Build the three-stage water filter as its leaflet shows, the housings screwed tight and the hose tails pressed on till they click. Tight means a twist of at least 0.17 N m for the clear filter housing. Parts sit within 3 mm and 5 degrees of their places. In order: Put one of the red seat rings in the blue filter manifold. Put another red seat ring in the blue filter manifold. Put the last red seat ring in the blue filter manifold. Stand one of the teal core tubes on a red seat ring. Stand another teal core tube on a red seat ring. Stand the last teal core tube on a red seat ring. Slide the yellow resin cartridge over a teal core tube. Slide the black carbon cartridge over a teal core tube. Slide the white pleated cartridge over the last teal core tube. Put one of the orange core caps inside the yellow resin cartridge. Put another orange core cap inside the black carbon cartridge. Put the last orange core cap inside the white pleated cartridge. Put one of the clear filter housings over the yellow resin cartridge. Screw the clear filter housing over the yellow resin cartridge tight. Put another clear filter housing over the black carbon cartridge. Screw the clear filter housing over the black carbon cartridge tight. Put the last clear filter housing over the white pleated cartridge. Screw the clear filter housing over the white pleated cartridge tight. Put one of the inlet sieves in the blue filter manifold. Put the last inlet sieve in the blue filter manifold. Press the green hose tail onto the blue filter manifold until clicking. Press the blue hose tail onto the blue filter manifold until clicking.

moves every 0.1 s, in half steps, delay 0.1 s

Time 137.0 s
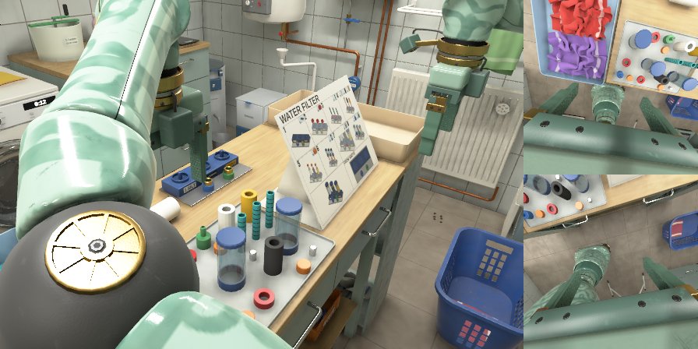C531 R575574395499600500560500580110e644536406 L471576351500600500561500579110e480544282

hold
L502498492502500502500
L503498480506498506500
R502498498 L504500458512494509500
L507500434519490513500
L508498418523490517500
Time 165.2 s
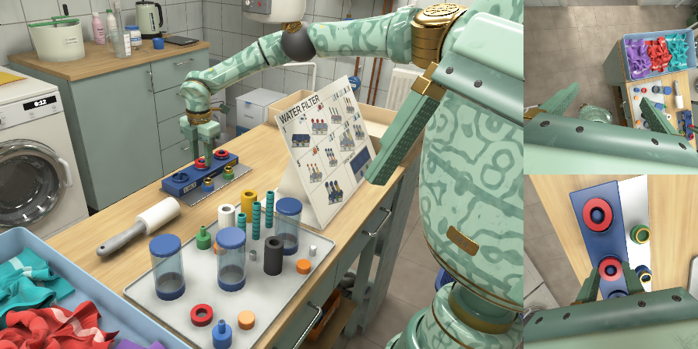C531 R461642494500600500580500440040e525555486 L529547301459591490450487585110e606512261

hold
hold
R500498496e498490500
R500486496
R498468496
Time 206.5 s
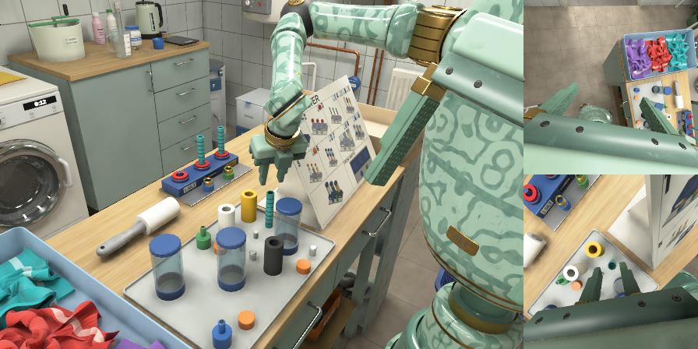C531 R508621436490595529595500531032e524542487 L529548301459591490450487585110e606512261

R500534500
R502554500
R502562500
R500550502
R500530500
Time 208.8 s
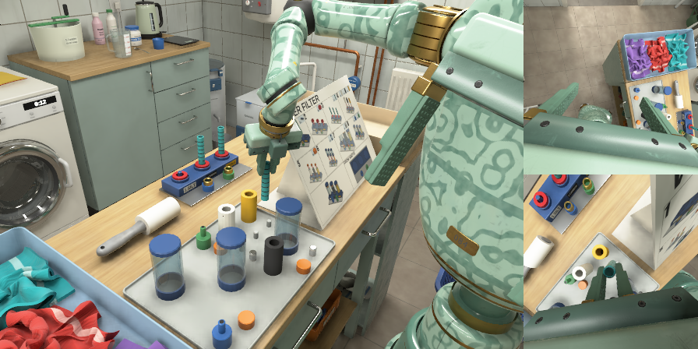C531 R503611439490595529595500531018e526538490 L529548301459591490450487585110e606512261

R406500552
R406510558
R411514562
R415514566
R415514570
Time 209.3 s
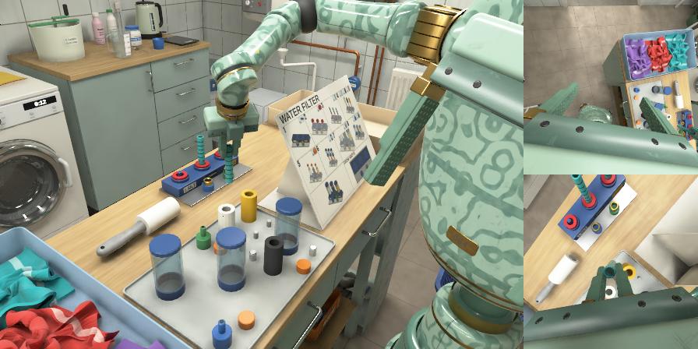C531 R479612453491595529595499531018e527539491 L529548301459591490450487585110e606512261

R415514570
R417514570e481504479
R417514570e479504473
R419512568
R423512563
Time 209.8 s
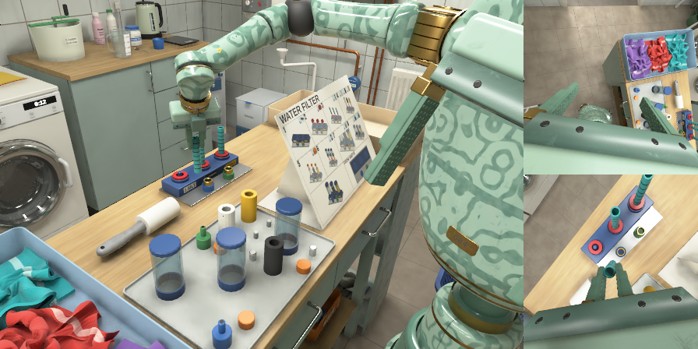C531 R455616473491595529595499531018e522540485 L529547301459591490450487585110e606511261

R442510549502500502500
R461506532
R481502515
hold
hold
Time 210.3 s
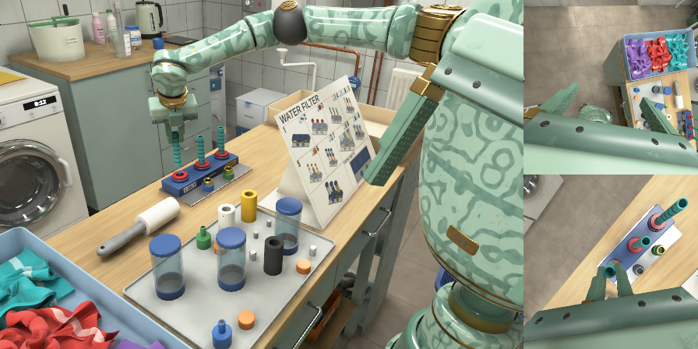C531 R446618480491595529595500530018e518543479 L529548301459591490450487585110e606512261

hold
hold
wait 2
R506502492
R511508483498500502500
R511514485
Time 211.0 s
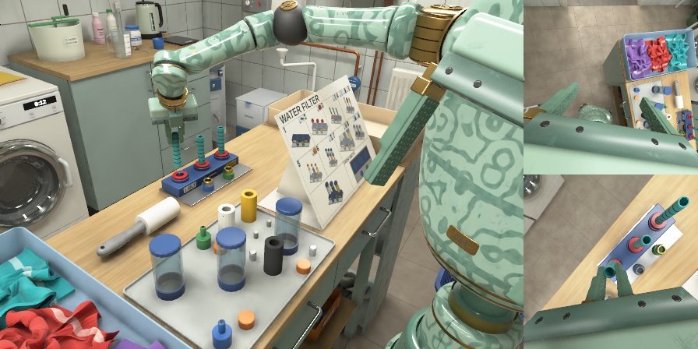C531 R447619478490595529595501531018e519543480 L529548301459591490450487585110e606512261

R508516490
R504516496
R500516498
R500520500
R500526500
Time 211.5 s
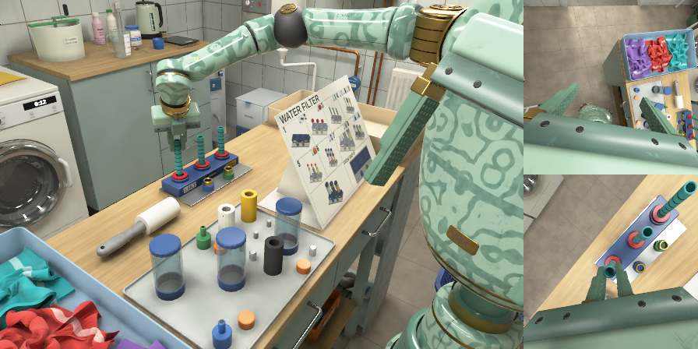C531 R448624477490595529595501530018e518545479 L529548301459591490450487585110e606512261

R500526500
R500518500
R502510500
hold
hold
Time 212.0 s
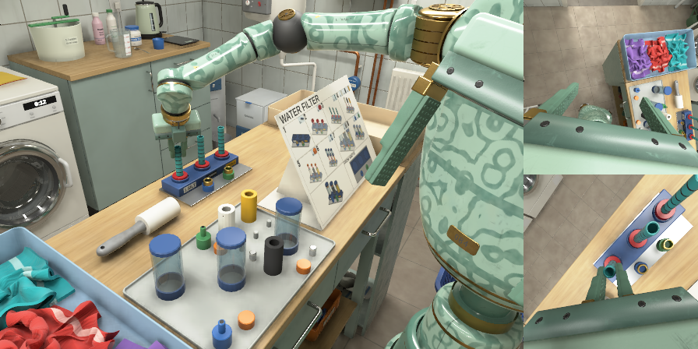C531 R448627477490595529595501530018e518547478 L529548301459591490450487585110e606512261

hold
R500504500498498500510
hold
R500500502500500500500
R502498500
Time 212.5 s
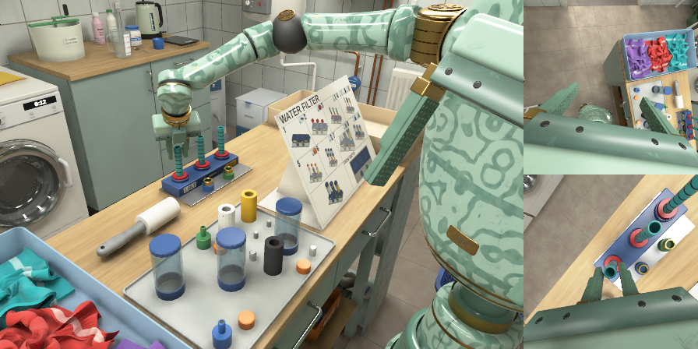C531 R448628477489595528595501531028e518548478 L529548301459591490450487585110e606512261

R502490500
R502476500
R508454496496498498500
R519434487492496496500
R539438472484494493525
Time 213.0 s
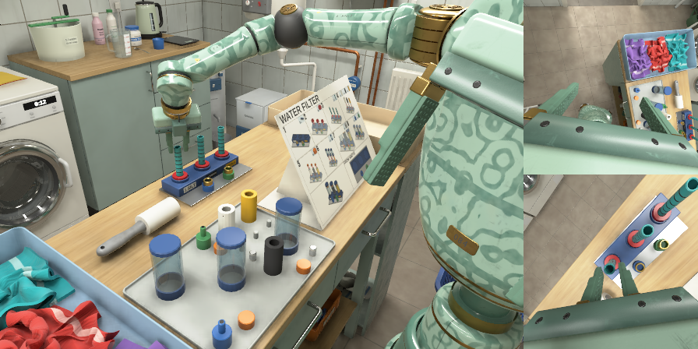C531 R449619476490596526595501532028e520543482 L529548301459591490450487585110e606512261

R562464455476490489500
R576484447469488487500
R582490444465486485500
R584492442465486483500
R584490442467486481500
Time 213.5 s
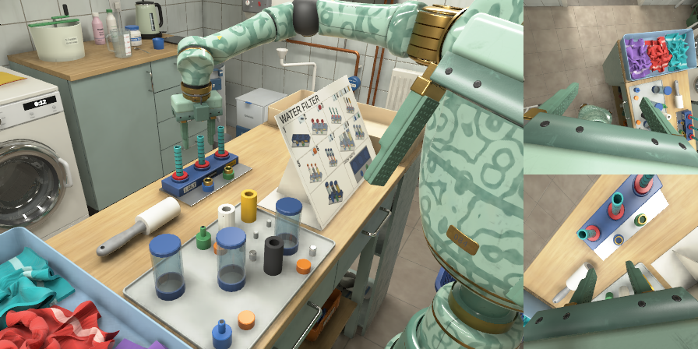C531 R470613461500600497590501544053e531540495 L529548301459591490450487585110e606512261

R582490442467486481500
R584490444467486479500
R584488446469486479500
R582486446471486479500
R568488455475488483500
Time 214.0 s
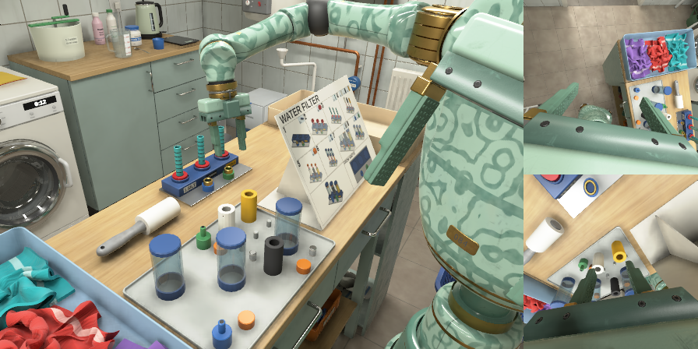C531 R491609448518595473584500555053e539542501 L529548301459591490450487585110e606512261

R549492466481492487500
R529496481488496493500
R514498491494498496500
hold
hold
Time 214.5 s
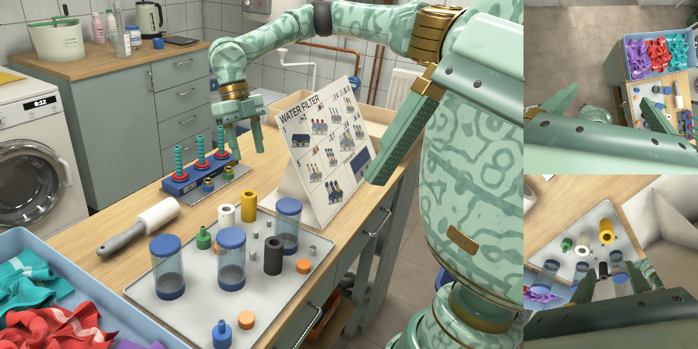C531 R496609444523591467582500558053e541542503 L529548301459591490450487585110e606512261

hold
hold
R500512500
R498528500
R500546500
R500558498
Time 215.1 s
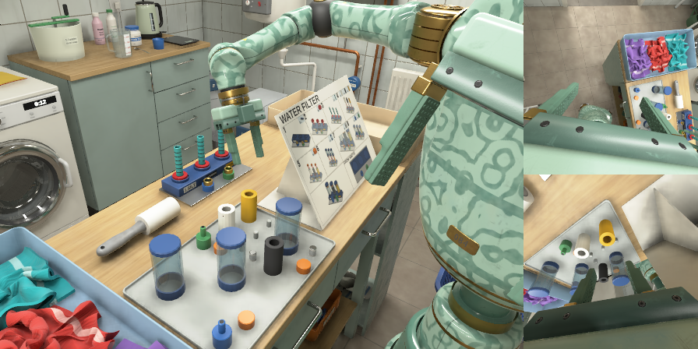C531 R495614444523591467582500558053e539543502 L529548301459591490450487585110e606512261

R500564500
R500564502e483508487
R502562502e481508485
R502562500
R502560500
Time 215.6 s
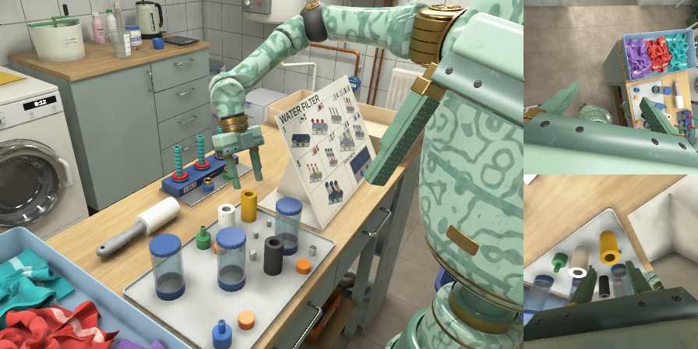C531 R495633444524591466582500557053e534546498 L529548301459591490450487585110e606512261

R502554500
R500540502
R500524502
R500508500
R502502500
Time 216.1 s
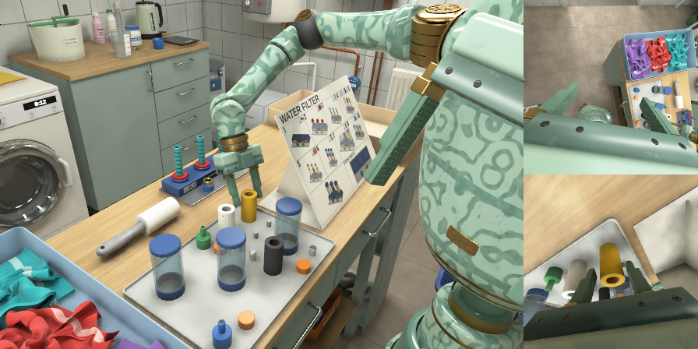C531 R495640444523591466582500557053e532549495 L529548301459591490450487585110e606512261

hold
hold
R500498500500500500480
hold
hold
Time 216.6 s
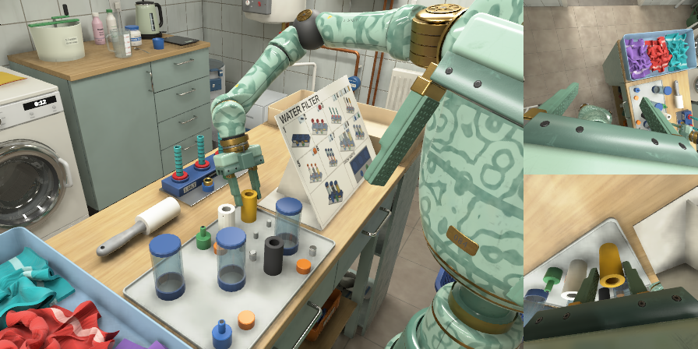C531 R495640444523591466582500557039e532549495 L529548301459591490450487585110e606512261

hold
hold
R500500500500500500493
R500500500500500500504
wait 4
R502484500
R500466502
R498436508500504500500
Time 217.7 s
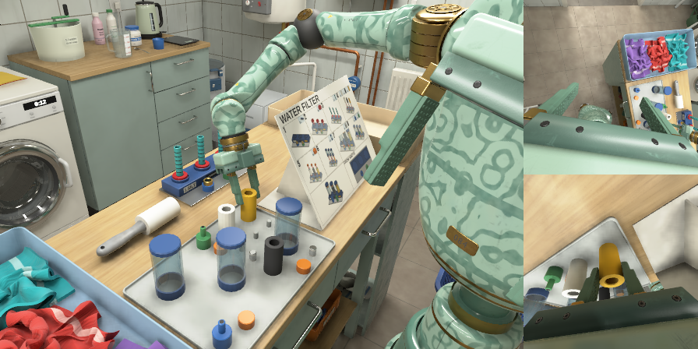C531 R495637444523591466582500557039e533548496 L529548301459591490450487585110e606512261

R495414518500510500500
R492406536500520500500
R488416553500528498500
R485434565500534498500
R481454569500536500500
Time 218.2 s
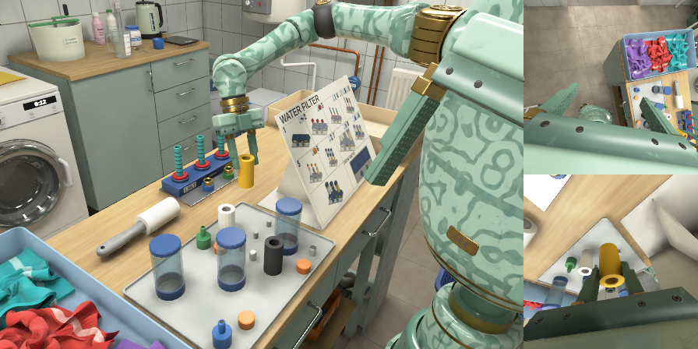C531 R493616455516591463592500540039e545543506 L529548301459591490450487585110e606512261

R481470571500536500500
R481476573500536500500
R483480575502538500500
R483482573502538500500
R481484573500538500500
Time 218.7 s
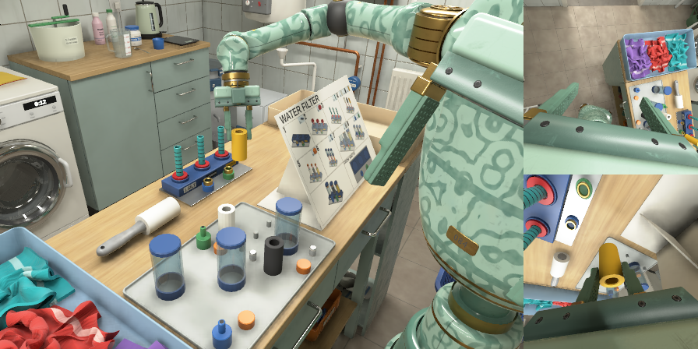C531 R488610474503591459600500507039e555543511 L529548301459591490450487585110e606512261

R481482573500536500500
R483482575502536500500
R483482575502538502500
R481484575502538502500e516506505 Le500498500
R481482575500538500500
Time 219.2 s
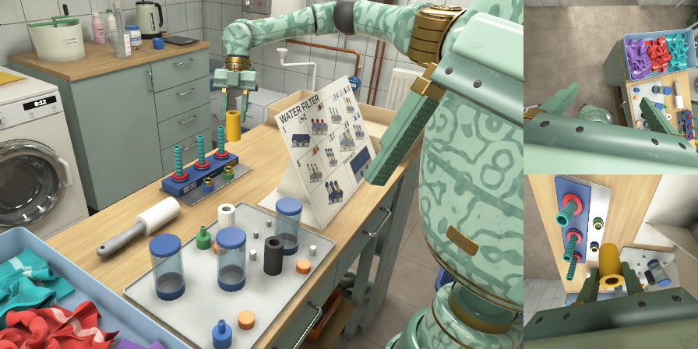C531 R482605495488591461596500471039e560543513 L529547301459591490450487585110e606512261

R481482575500538500500
R483484575502538500500
R483486573502536502500
R485494567502532502500
R490510546502522500500
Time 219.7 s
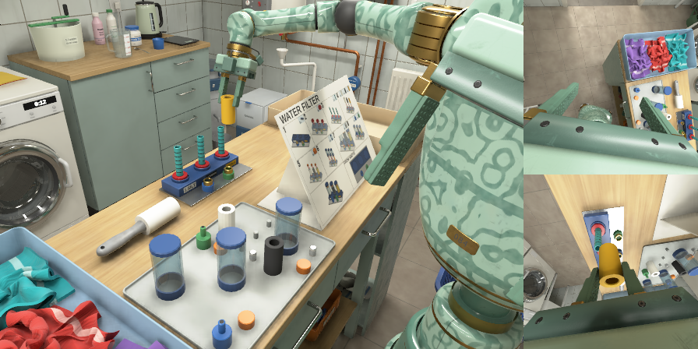C531 R478602514476591466582500442039e560543513 L529548301459591490450487585110e606511261

R495522522502512500500
R498518508
R500506502
hold
hold
hold
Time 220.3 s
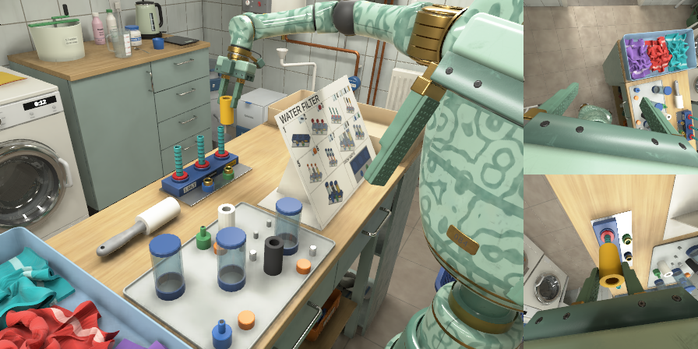C531 R478606516476591468580500440039e559543512 L529548301459591490450487585110e606511261

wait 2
R491498488
R481500479498500502500
R479504477
R483510481500500502500
R489512488500500502500
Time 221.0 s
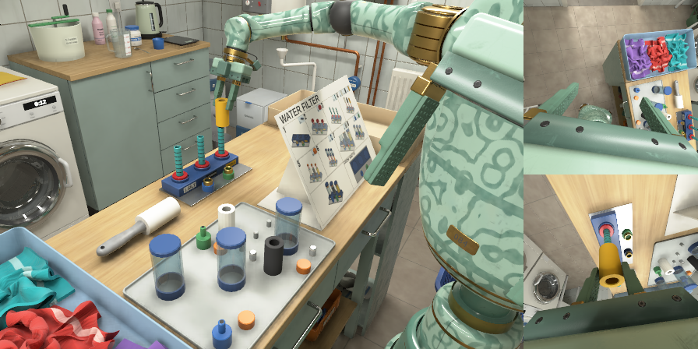C531 R473607511475591467580501440039e556543511 L529548301459591490450487585110e606511261

R498514496
R502526500
R502542502
R500554500
R500560500
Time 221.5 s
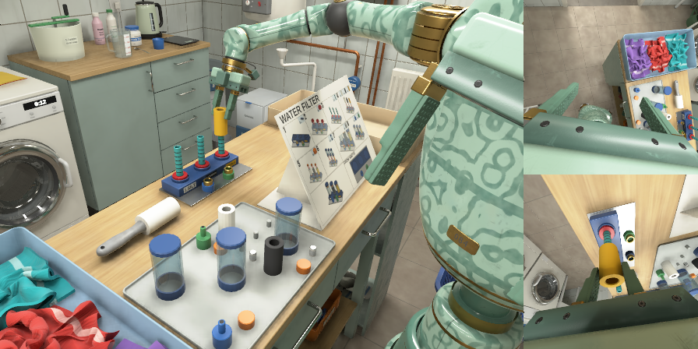C531 R473616511474591467580500440039e553543510 L529548301459591490450487585110e606511261

R500562500
R500558500
R500542500
R502526502
R502510502
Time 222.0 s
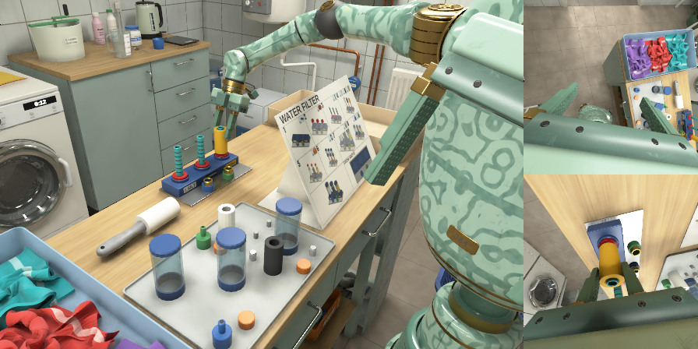C531 R473629510474591467580500440039e547545507 L529548301459591490450487585110e606511261

hold
R500500498
hold
R500500500502500500510
hold
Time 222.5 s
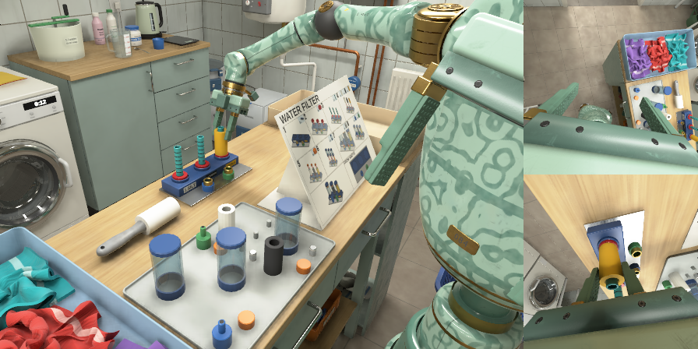C531 R473629510474591467580501440049e547545507 L529548301459591490450487585110e606511261

R500500500500500500500
hold
R502496500
R502484500
R500466500
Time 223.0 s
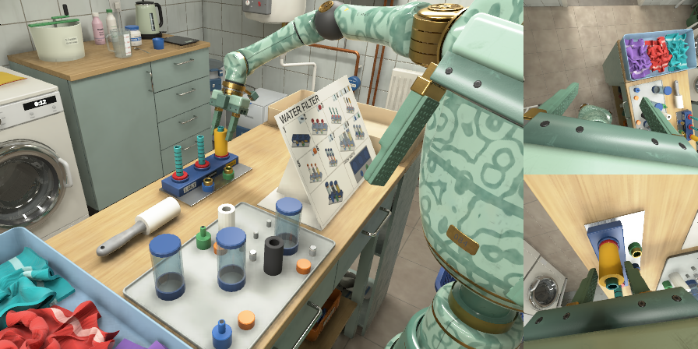C531 R473628510474591467580501440049e548545507 L529548301459591490450487585110e606511261

R500436498
R502412492
R505400480500500498500
R510404464502500496504
R519424439504500496500
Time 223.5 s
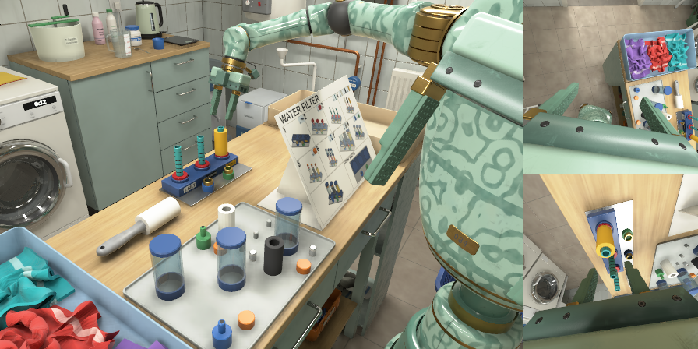C531 R474607507475591468580501440053e557542512 L529548301459591490450487585110e606511261

R526446417506500494500e533500515
R530472403508500494500e522502509
R532492397508500492500e510502506
R533502394508500492500e498500500
R535506394508500492500e490500496
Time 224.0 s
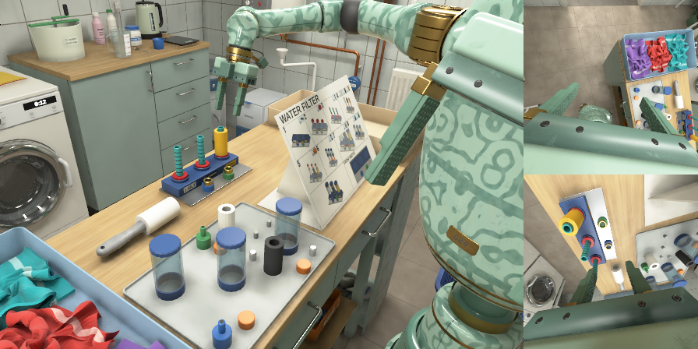C531 R482600483480595476579501439053e562542514 L529548301459591490450487585110e606512261

R536506396508500492500
R535506394508500492500
R534504396508500492500
R534506396508500494500
R534504396508500494500
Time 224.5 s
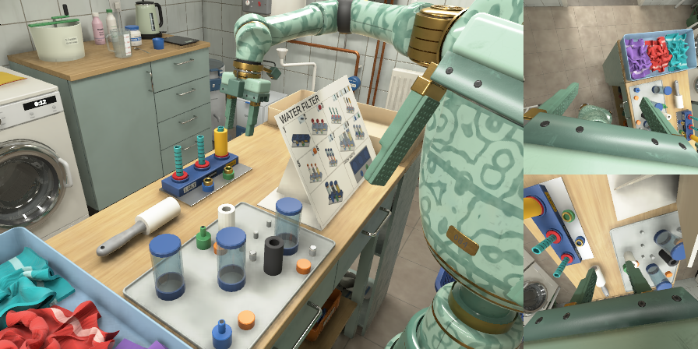C531 R490602456486598483579501439053e554542510 L529548301459591490450487585110e606512261

R536506398508500492500
R534504398508500492500
R534506396508500494500e422498447
R534504396508500494500e419492437
R534504396508500494500
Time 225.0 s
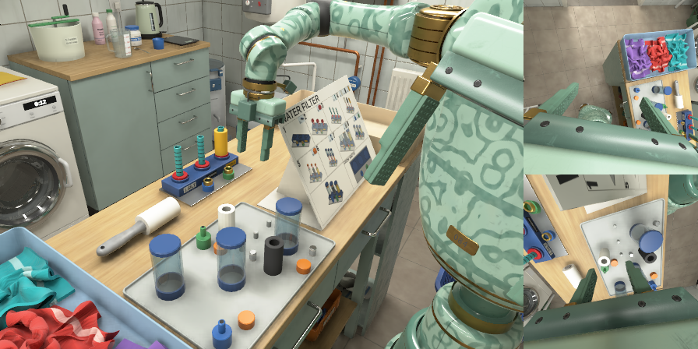C531 R499603429493599491579500439053e535541498 L529548301459591490450487585110e606511261

R534508400508500494500
R534516400508500494500
R532534407508500494500
R529554419508500494500
R522576443
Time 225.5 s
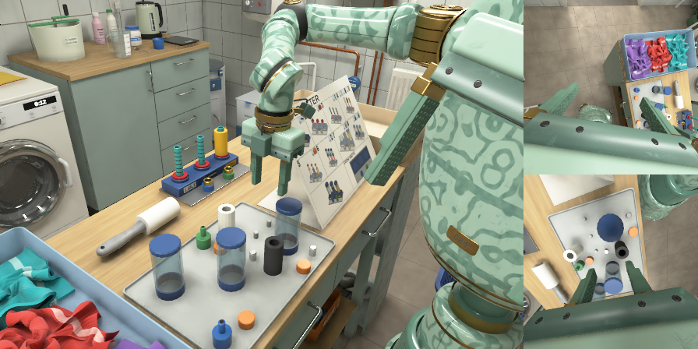C531 R508612402499600500579500439053e516544475 L529548301459591490450487585110e606512261

R513586467502500498500
R505572488
R502550498
R500524502
hold
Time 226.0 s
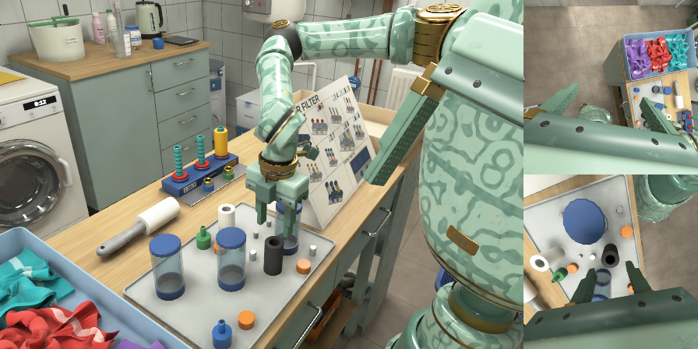C531 R509626399500600500579500438053e514552469 L529548301459591490450487585110e606512261

hold
hold
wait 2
R502516502
R502536504
R502554504
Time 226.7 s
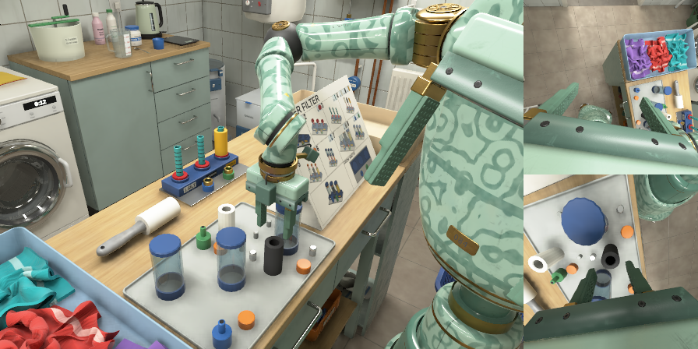C531 R509630400500600500579500438053e514554469 L529548301459591490450487585110e606512261

R502560502
R502550502
R502534502
R502514500
hold
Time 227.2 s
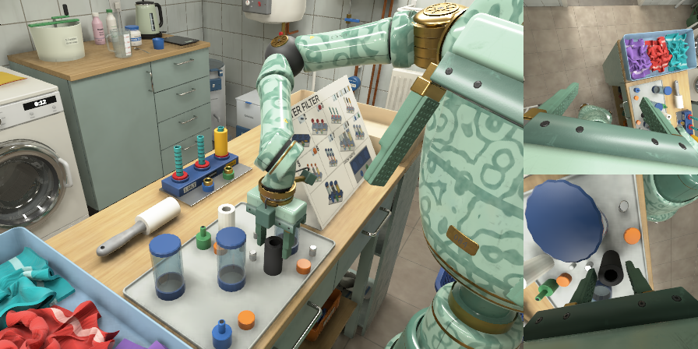C531 R509641400500600500579500438053e515560467 L529548301459591490450487585110e606512261

hold
R500500500500500500480
hold
hold
hold
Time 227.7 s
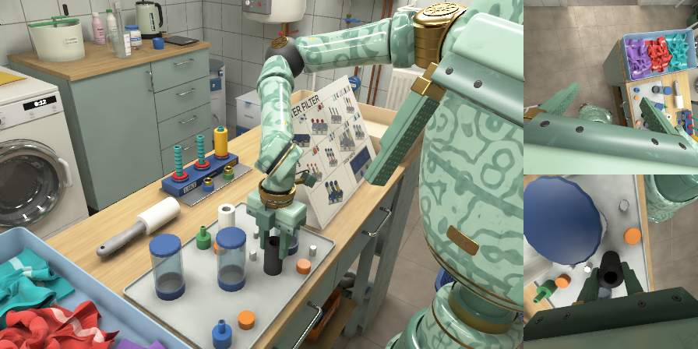C531 R509641400500600500579500438037e515560467 L529548301459591490450487585110e606512261

hold
R500498500500500500495
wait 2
R502482500
R500462500
R498430504
R496404508e499446522
R495392516e503438530
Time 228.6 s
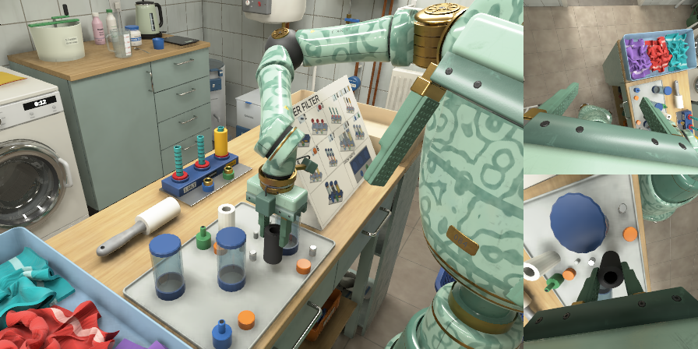C531 R509628401500600500579500438037e515553470 L529548301459591490450487585110e606512261

R489390528e510436536
R484400547e522448553
R477414565500502498500e535460565
R472440585e545468570
R464464600e553482572
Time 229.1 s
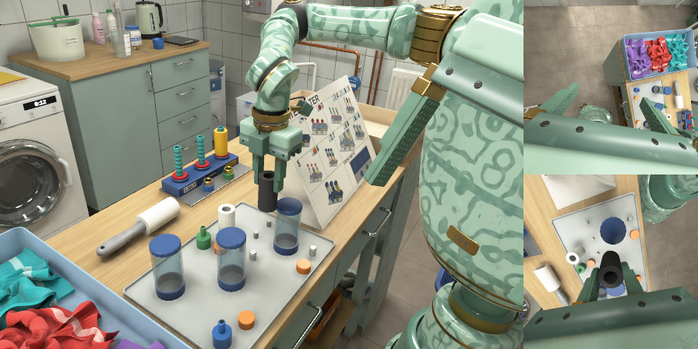C531 R503604417500600499578499438037e522540484 L529548301459591490450487585110e606512261

R461484608502502500500
R459492610
R457496608
R453494608
R453496606
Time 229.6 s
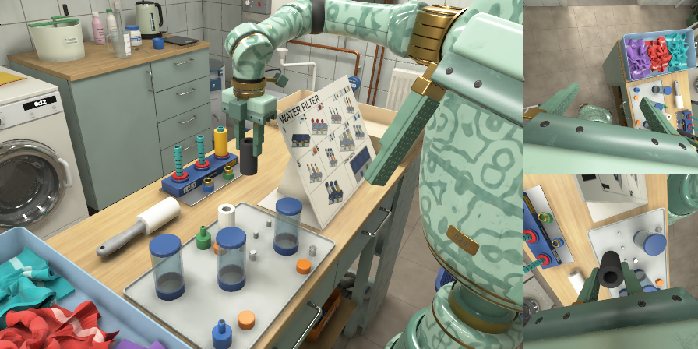C531 R493602442500600499578499437037e536540500 L529548301459591490450487585110e606512261

R450496604502502500500
R449494606
R448494604
R448496602
R446496602
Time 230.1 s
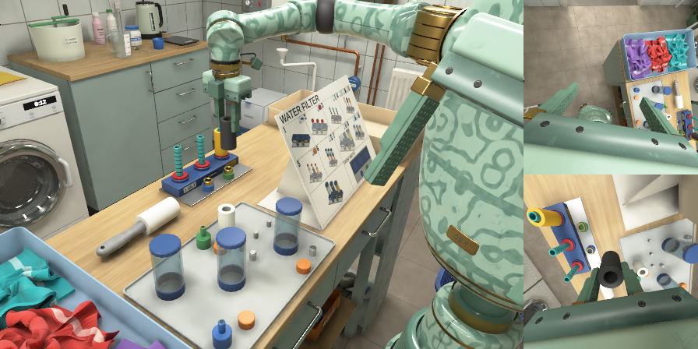C531 R480601470501600499577499437037e543541504 L529548301459591490450487585110e606512261

R446494602502502502500
R446494602
R448498598
R452502592
R467516563
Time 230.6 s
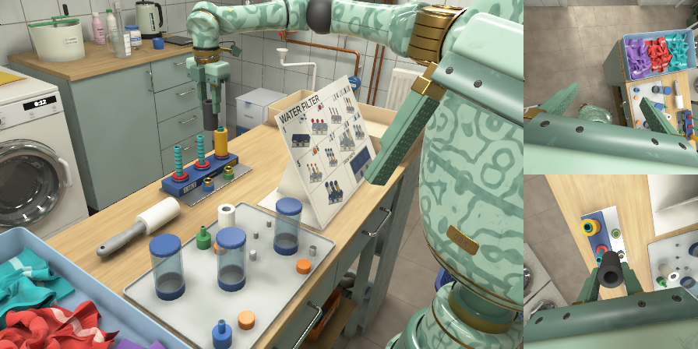C531 R466600495500600499577499436037e538541501 L529548301459591490450487585110e606512261

R485526529
R494522508
hold
hold
hold
hold
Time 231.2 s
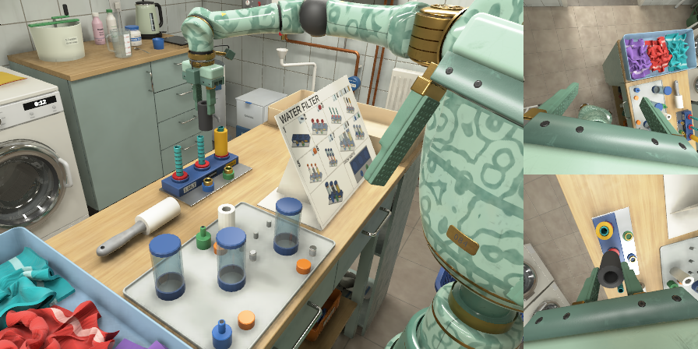C531 R464604499500600500577500436037e536542499 L529548301459591490450487585110e606512261

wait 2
R493502488e492492494
R485508477
R481512475
R487518479
R493518488
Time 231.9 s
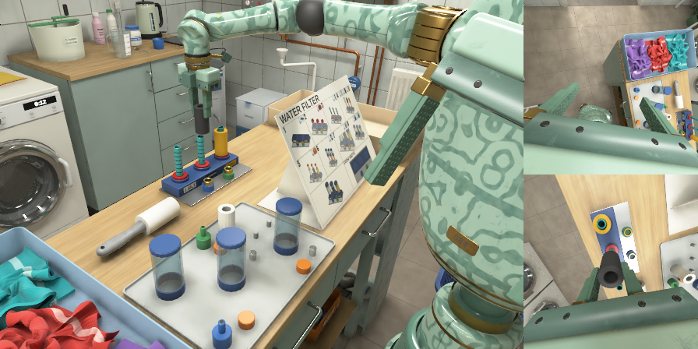C531 R461607494500600500577500436037e532541496 L529548301459591490450487585110e606512261

R498518496
R500526500
R500538500
R502552500
R502560500
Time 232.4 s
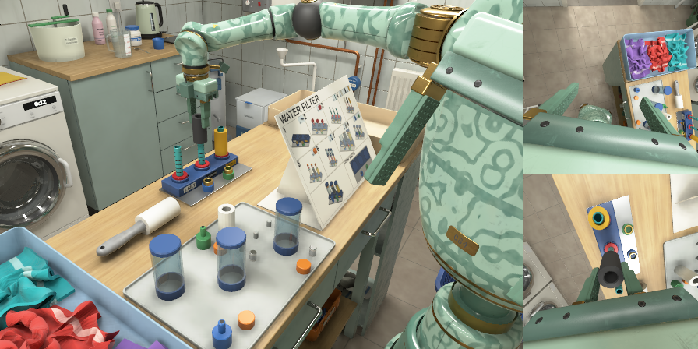C531 R460614494500600500577500436037e531544495 L529548301459591490450487585110e606512261

R502564500
R500560500
R500544500
R500528500
hold
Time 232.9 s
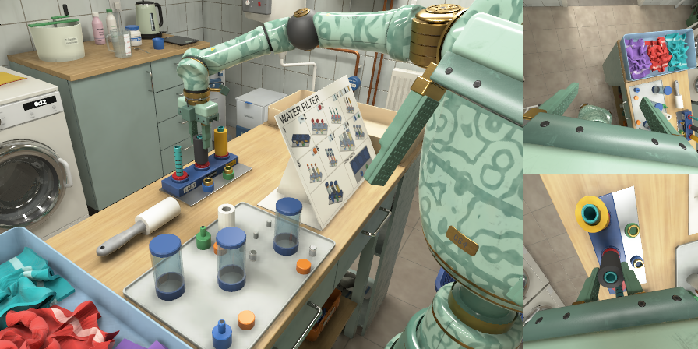C531 R460629494500600500577500436037e528549491 L529548301459591490450487585110e606512261

R502502500
hold
hold
R502502500500500500512
hold
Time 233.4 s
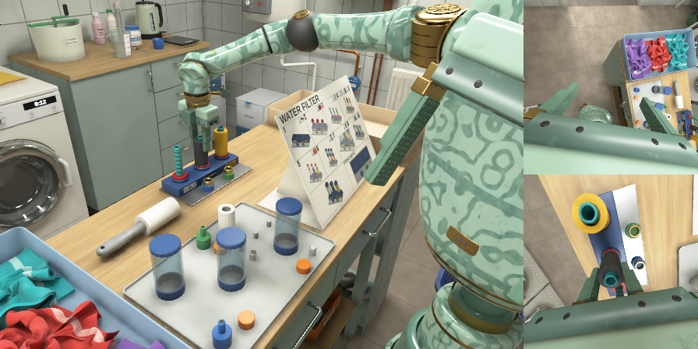C531 R460630494500600500577500436048e528550491 L529548301459591490450487585110e606512261

R500500500
hold
R500490500
R500476500
R502454496
